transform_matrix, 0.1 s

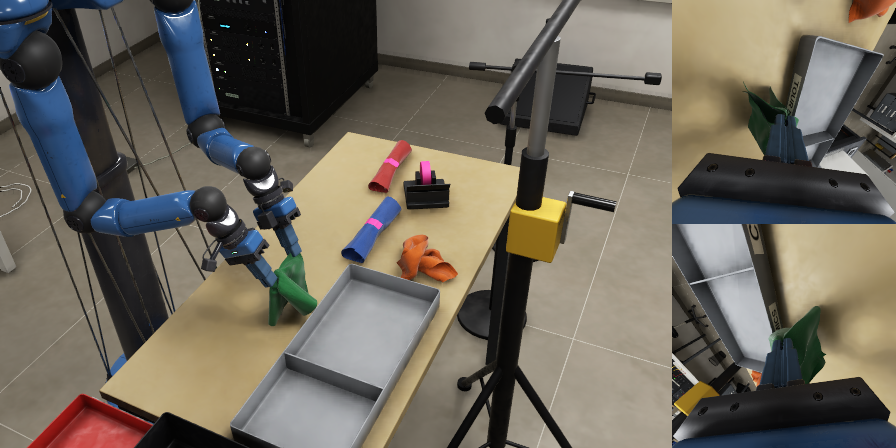R 496 -119 151, 46 14 -88, -89 0 -46, 2. L 495 -9 150, 45 -14 -88, 89 0 45, 3. Base. Camera 1218 -1035 1165, -40 69 -60, 88 47 -6
right matrix: 0.064 -0.887 0.458 0.496 -0.991 -0.001 0.136 -0.119 -0.120 -0.462 -0.878 0.151; gripper: 0.002
left matrix: 0.058 0.891 0.450 0.495 0.991 0.004 -0.137 -0.009 -0.124 0.454 -0.882 0.150; gripper: 0.003
base: 0.000 0.000 0.000

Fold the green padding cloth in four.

right matrix: 0.065 -0.883 0.464 0.482 -0.991 -0.001 0.137 -0.120 -0.120 -0.469 -0.875 0.145; gripper: 0.004
left matrix: 0.060 0.886 0.460 0.480 0.991 0.004 -0.136 -0.009 -0.122 0.464 -0.878 0.145; gripper: 0.001
